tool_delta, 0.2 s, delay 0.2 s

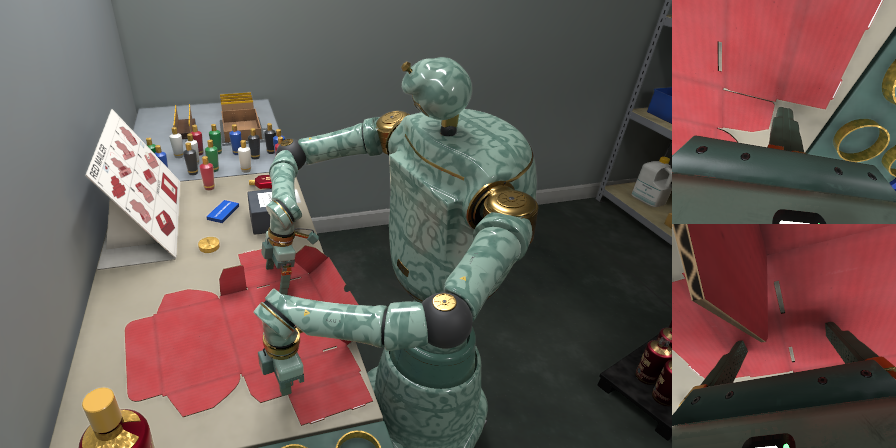R -155 859 1021, -15 99 -6, 40 0 -92, 110. L -97 833 644, 0 100 0, 40 0 -92, 0. Base. Camera 875, 0 56 83, 100 -1 0

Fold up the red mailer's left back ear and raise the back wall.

R502500514500501500501 L485502532500500500501 B500500500
